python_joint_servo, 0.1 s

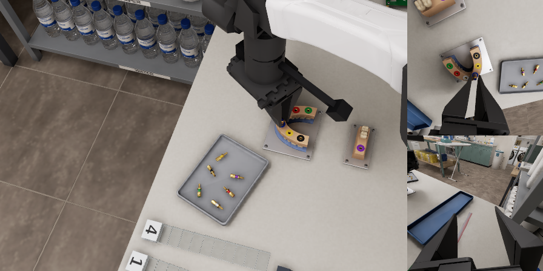R joints -57 -48 177 5 22 120, 282 -325 123, 93 28 -25, 35 -88 32, 75. L joints 38 43 62 75 90 -6, 386 56 48, 0 1 -100, 69 72 1, 13. Camera 390 449 747, 15 -44 -88, -99 -14 -9
right.servo_j([-0.994, -0.838, 3.081, 0.080, 0.376, 2.094])
right.gripper.move(0.075)
left.servo_j([0.657, 0.753, 1.082, 1.316, 1.577, -0.107])
left.gripper.move(0.013)

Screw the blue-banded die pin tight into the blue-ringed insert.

left.servo_j([0.617, 0.748, 1.093, 1.315, 1.576, 0.271])
